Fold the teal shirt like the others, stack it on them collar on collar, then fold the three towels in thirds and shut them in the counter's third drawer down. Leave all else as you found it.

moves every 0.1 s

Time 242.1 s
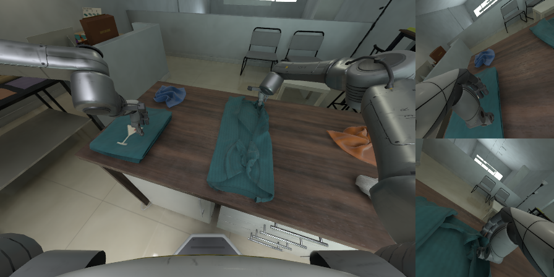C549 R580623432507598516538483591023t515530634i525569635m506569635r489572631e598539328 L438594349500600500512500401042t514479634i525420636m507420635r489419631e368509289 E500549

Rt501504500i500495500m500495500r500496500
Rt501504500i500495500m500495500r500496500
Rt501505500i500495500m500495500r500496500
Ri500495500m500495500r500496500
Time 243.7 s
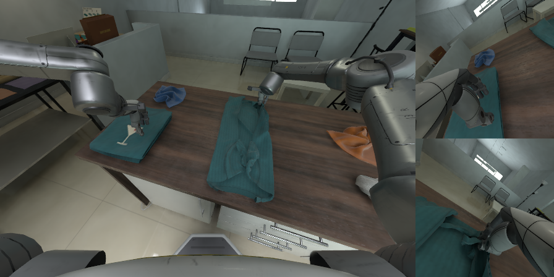C549 R580623432507598516538483591000t517541636i526553635m507556637r489551631e598539328 L438594349500600500512500401042t514479634i525420636m507420635r489419631e368509289 E500549

Rt507546475
Rt506545475
Rt506545475
Rt506545475
Rt506545475
R503493500502500500500t506545475
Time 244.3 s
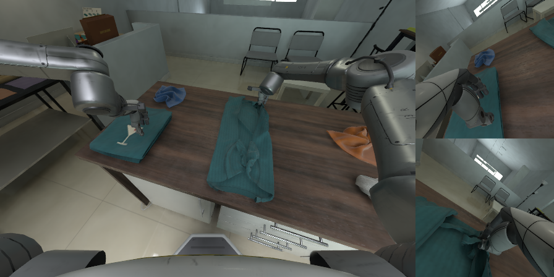C549 R580623432507598516538483591000t517542635i526553635m505554636r489551631e598539328 L438594349500600500512500401042t514479634i525420636m507420635r489419631e368509289 E500549

R507485503503500499500t506545475
R509479504504500498500t506545475
R509478504505500498500t506545475
R509479503505500498500t506545475
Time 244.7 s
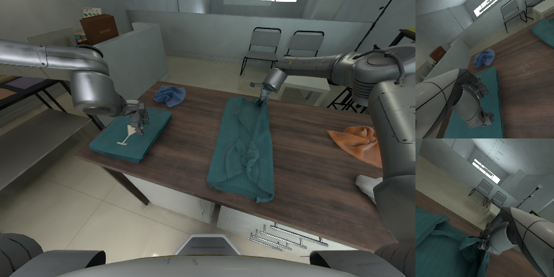C549 R583617434509598520538478590000t517542635i526553635m505554636r489551631e600536326 L438594349500600500512500401042t514479634i525420636m507420635r489419631e368509289 E500549

R509481503505500498500t506545475
R513484503504500498500t506545475
R518488501503500499500t506545475
R521491500503500499500t506545475
